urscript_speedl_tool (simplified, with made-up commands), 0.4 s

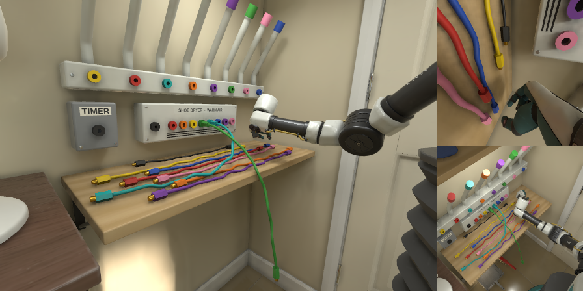R 215 148 930, 63 59 51, -68 10 73, 12, tips 15 28 124, 15 66 126, 6 43 74, -10 40 66, -21 39 59. Base. Camera 979, 1 20 98, 100 -3 0

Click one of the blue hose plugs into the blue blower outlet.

speedl(in_tool([0.010, 0.009, 0.023, 0.01, -0.01, 0.03]), a=5)
rq_move(224)
set_thumb([0.000, 0.000, 0.000])
set_index([0.000, 0.000, 0.000])
set_middle([0.000, 0.000, 0.000])
set_ring([0.000, 0.000, 0.000])
set_little([0.000, 0.000, 0.000])
set_base([0.000, 0.000, 0.000])
